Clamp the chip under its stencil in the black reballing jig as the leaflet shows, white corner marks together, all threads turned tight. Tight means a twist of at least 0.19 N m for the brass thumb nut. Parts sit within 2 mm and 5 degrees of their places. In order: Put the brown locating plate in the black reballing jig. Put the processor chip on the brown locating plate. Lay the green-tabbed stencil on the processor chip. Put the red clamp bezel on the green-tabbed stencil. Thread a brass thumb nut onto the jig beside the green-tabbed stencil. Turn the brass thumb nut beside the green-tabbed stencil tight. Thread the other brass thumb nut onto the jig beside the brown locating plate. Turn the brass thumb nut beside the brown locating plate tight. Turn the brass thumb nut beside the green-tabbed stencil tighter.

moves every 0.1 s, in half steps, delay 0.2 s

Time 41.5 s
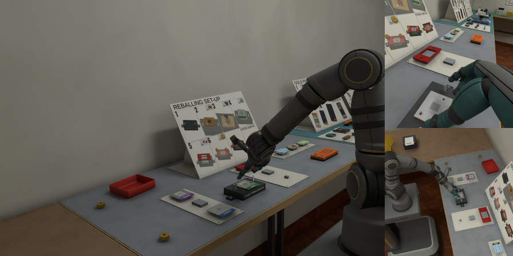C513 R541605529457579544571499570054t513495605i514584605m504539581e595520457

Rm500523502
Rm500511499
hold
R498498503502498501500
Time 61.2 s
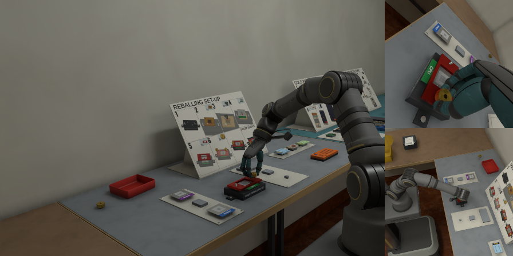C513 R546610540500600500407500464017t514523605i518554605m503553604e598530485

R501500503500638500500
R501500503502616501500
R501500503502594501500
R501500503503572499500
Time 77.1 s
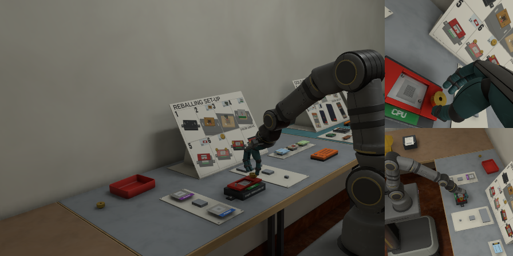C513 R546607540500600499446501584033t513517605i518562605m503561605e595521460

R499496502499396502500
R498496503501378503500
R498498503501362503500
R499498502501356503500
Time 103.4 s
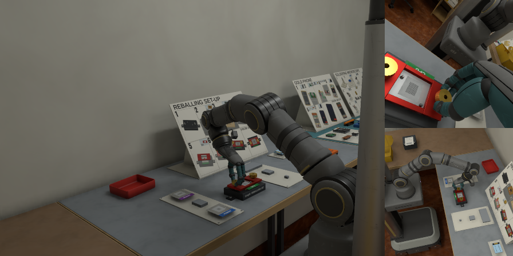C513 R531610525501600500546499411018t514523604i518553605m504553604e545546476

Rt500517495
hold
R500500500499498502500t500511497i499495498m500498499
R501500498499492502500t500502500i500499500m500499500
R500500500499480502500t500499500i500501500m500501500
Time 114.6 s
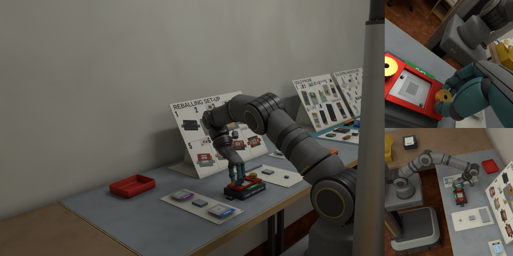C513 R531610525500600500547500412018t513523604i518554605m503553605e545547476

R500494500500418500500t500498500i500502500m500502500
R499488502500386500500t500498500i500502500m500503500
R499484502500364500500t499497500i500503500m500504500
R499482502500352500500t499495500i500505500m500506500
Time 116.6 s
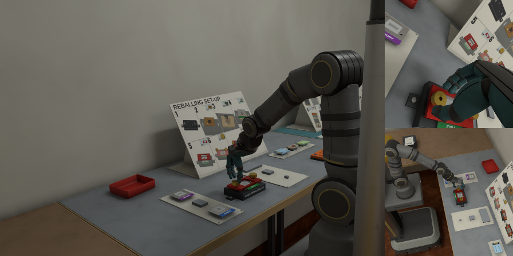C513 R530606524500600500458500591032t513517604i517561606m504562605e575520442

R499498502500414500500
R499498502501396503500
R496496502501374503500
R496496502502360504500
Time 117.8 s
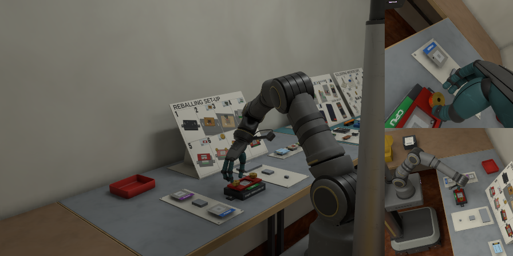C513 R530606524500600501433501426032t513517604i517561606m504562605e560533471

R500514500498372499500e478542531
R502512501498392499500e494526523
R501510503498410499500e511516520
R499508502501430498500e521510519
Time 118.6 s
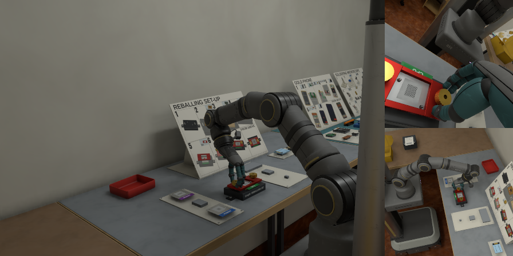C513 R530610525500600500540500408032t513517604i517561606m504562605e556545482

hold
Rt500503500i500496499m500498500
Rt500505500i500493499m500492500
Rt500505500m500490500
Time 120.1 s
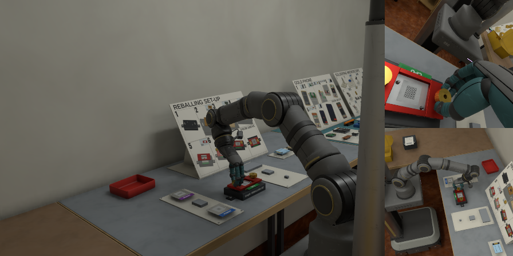C513 R530610525500600500528500404018t513523604i518554605m504553604e557545483

R500498500499644502500
R500498500499648502500
R500498500499650502500
R498498499499650502500
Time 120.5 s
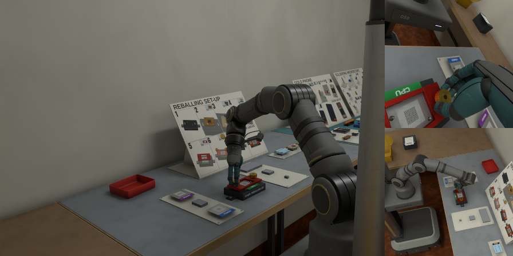C513 R530610524500600500460500409018t512523604i519553605m504553604e563541481

R498500499499650502500
R498500499500650500500
R500500500500648500500
R500500500500644500500
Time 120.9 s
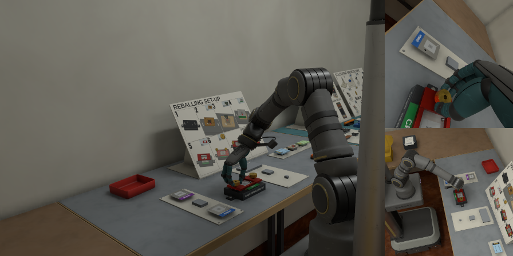C513 R530610525500600500403500476018t512523604i519553605m504553604e571528466

R500500500502638501500
R500498500502618501500t504517495
R501500498502596501500
R500500500500574500500
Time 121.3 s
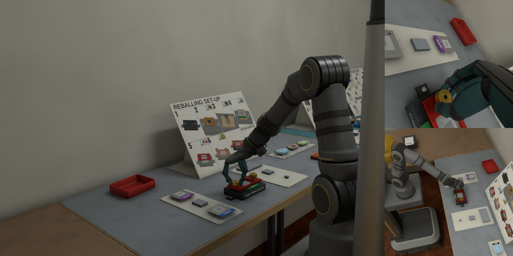C513 R530610525500600500410500543018t512523604i519553605m504553604e573523454

R500500500500558500500
R498500499501548498500
R498500499501542498500
R498500499501538498500
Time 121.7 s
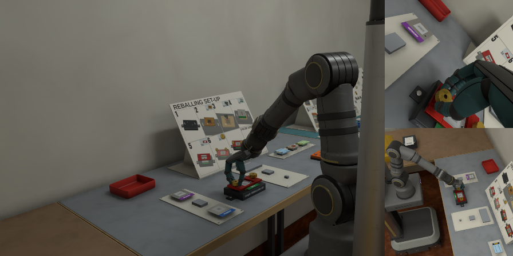C513 R530610525500600499435500576018t513524604i519554605m503553605e574521447

R498500499500538500500
R498500499502536501500
R498500499500538500500
R498500499500538500500
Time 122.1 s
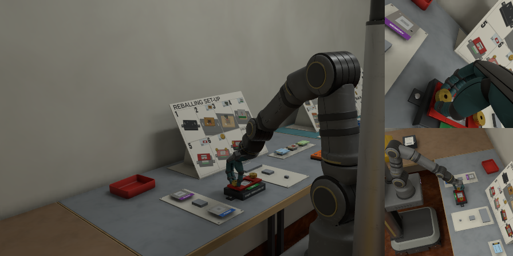C513 R530610525500600500453500588018t513524604i519554605m503554605e574520444

R499500502501538498500
R499500502501540498500
R499500502501542498500
R499500502501550498500
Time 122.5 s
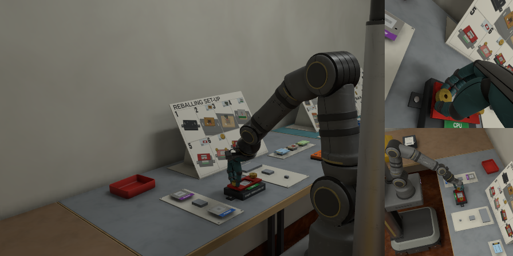C513 R530610525500600500475500597017t512524604i519554605m503554605e573520444

R499500502501562498500
R499500502501584498500
R499500502501608498500
R499498502501628498500t504515495i498489496
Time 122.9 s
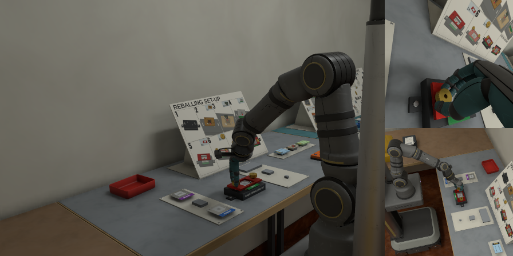C513 R530610525500600500500500600017t513524604i519554605m503554605e571520445

R499498502501640498500
R499500502501644498500
R500500500501646498500
R500500500499648497500
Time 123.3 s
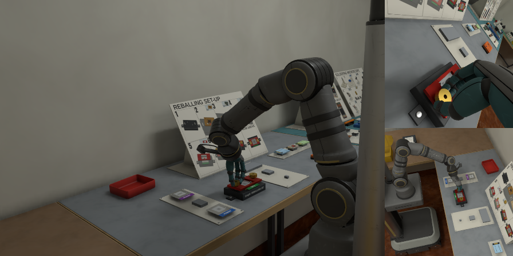C513 R530610525499600500563501578018t514523604i517554605m503553605e563523451

R500500500499648497500
R500500500498648499500
R500500500498648499500t501516495
R500500500498646499500
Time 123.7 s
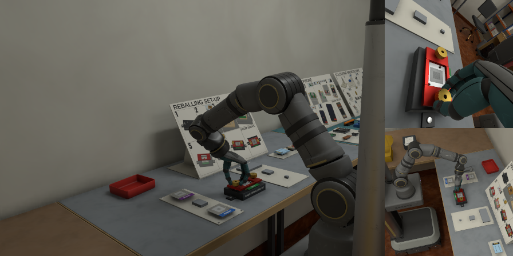C513 R530610525500600500600500508018t515524604i517554605m503553604e551532462

R500500500498642499500
R501500498498626499500
R503500499498604499500t500516496e489534526
R502498501498568499500
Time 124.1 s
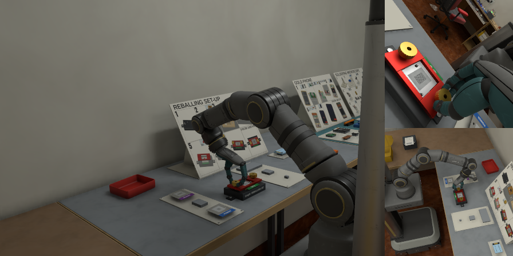C513 R530611525500600500576500435017t515524604i517554605m503553604e546542473

R500498500500536500500
hold
hold
hold
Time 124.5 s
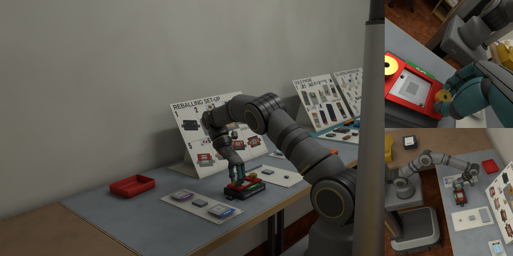C513 R531610525501600500546500411018t513523605i517554604m503553604e545546476

Rt500511497i500493499m501498500
R500500500500496500500t500506499i500497500m500499500
R500500500500492500500t500501500i500499500m500499500
R500500500500478500500t500499500i500500499m500500499
R500500500500462500500t500499499i500501499m500502499
R500496500500434500500t500498500i500502500m500503500
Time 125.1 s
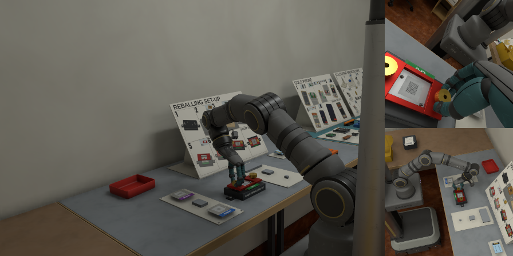C513 R530610525500600500547500412019t513522605i517555605m503553605e545546476

R500492500500402500500t500497500i500503500m500503500
R499486502500376500500t499495500i500506500m500506500
R499482502500360500500t499496500i500504501
R499480502499354497500t499498500m500504501
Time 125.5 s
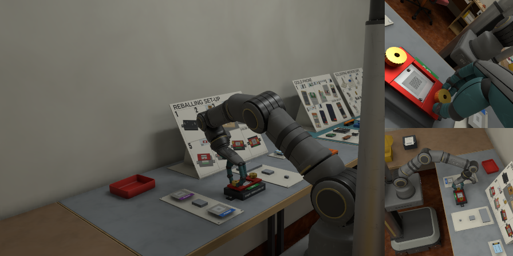C513 R531610525500600500571500429024t514520605i518557605m503556605e543544473

R499482502501352498500i500501500
R499484502501350498500
R500490500500350500500
R498494499501350498500
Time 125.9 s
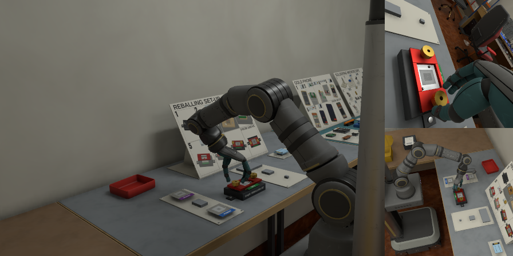C513 R530608525500600500600500498032t513516605i518561606m503561605e546534461

R498498499501352498500
R497500498500352500500
R498500496500352500500
R499500497500362500500
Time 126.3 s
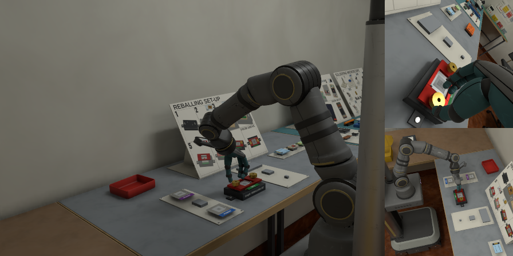C513 R530606525500600500570500572033t512516605i518561605m503561605e558524450

R501500498502380501500
R500500500501402503500
R502502501501420503500
R501502503502432501500
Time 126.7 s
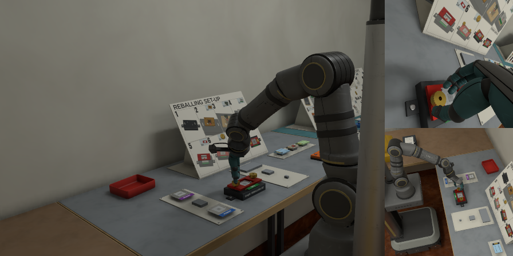C513 R530607524501600500500500600033t512516605i518561605m503561605e572520443

R502504504502438501500
R502506504500440500500
R503506502500438500500
R499506502500430500500
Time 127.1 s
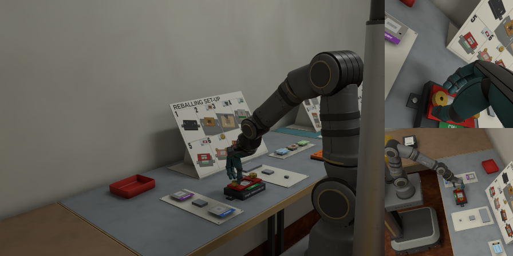C513 R530607524500600500460500592033t512516605i518561605m503561605e575520442

R499506502502414501500
R496508502502394501500
R498510503502376504500
R498510503502386504500
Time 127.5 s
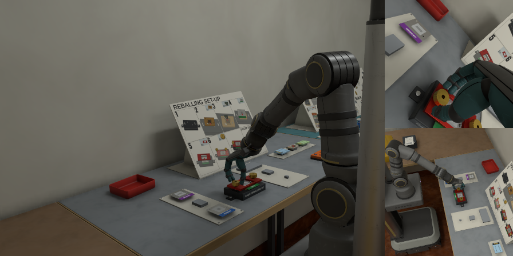C513 R531609524501600499425502566033t512516605i518561605m503561605e572521447

R499508502501422503500
R500504500501460503500
hold
hold
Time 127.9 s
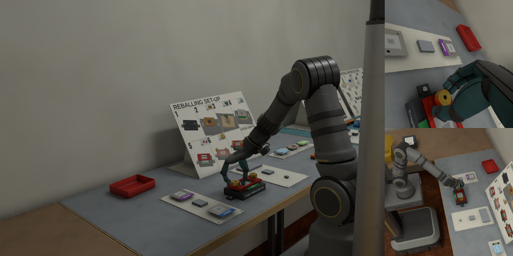C513 R530610524500600500402500520033t512516605i518561605m503561605e568524456

hold
R501500503t500504500i500498500m500497500
R499502504t500510500i500493500m500491500
Rt500512500i500489501m500488500
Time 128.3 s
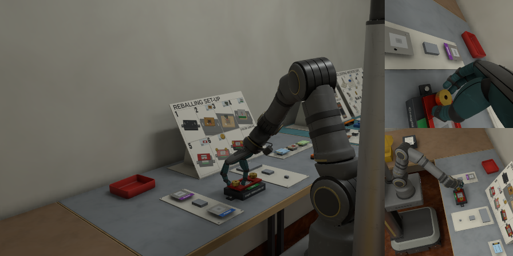C513 R530610524499600500401499513032t512517605i518561605m503561605e567524457

R501502503498504499500t500505500i500490501m500494500
R499500502500526500500t500502499i500499499m500499499
R499500502500550500500t502517494i500492496m500495497
R500500500500570500500t503530488i499484493m500491496
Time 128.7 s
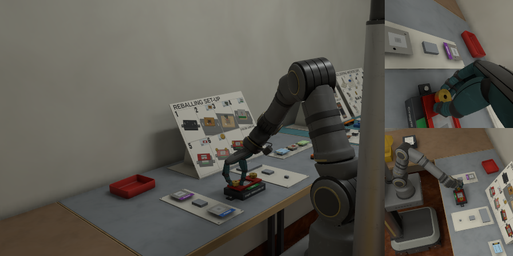C513 R530610525500600500401500514020t512522605i518554607m503553606e567524457

R500500500500578500500t505539480i499477489m501487494
R497498501500578500500t506538480i499476489
R497498501500574500500i499476489m501487494
R499498502500564500500t508537480
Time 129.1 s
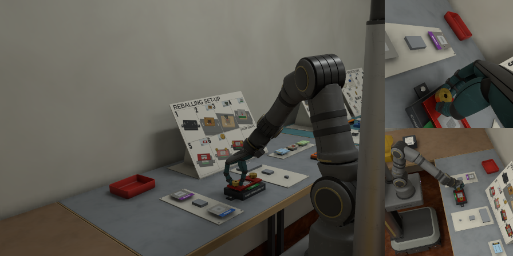C513 R530611525500600500412500548016t510525604i517554605m503552605e570522452

R499498502500554500500
R497498501500544500500
R497498501500540500500t510535482i497477490
R497498501500536500500t511534483i496478490m500488495
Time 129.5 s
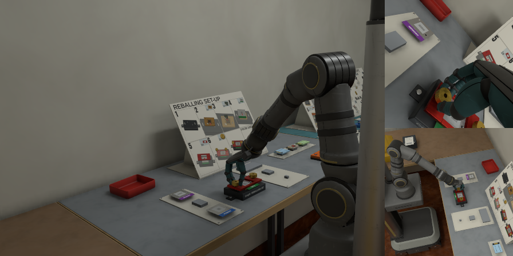C513 R531611525500600500434500575015t508526604i520553605m504552605e572521446

R497498501502536501500t511533484i498479491
R497498501500536500500t510532485m501490496
R496500499500536500500t510531485i494480491
R496498502500536500500t510529487i491485493
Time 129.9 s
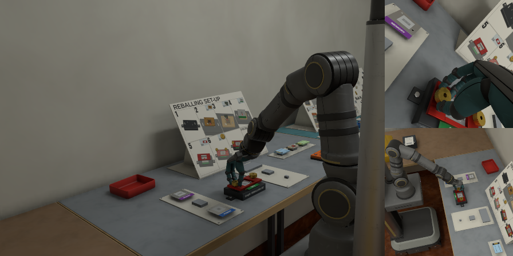C513 R531611525500600500453500588012t510526604i526550604m502552605e573520444

R496498502500536500500t511527488i491486493
R498498503500536500500t510526489i494484493m501490496
R498500503500538500500
R498500503501542498500t507528487i498481492
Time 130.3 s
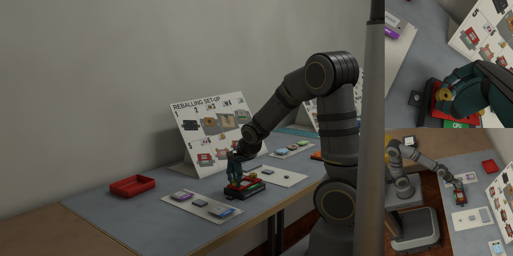C513 R530611524500600500468500595015t513525604i520554605m503552605e573520444

R498500503501548498500t505530486i498480492m501489495
R498498503501558498500t504531485i498479491
R498498503501568498500t504532485i498478491
R501498503500576500500t504533484m502488494e449510504
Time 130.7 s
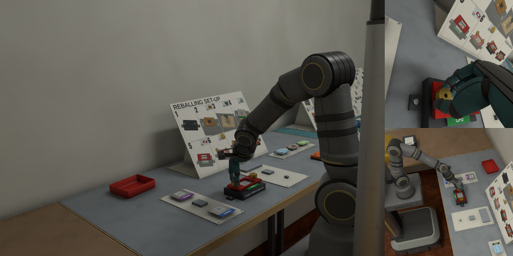C513 R530611525500600500490500600016t516525604i517554605m503552605e571520444

R501498503500582500500
R502498501501584498500t503533483
R502498501501584498500
R502498501501584498500
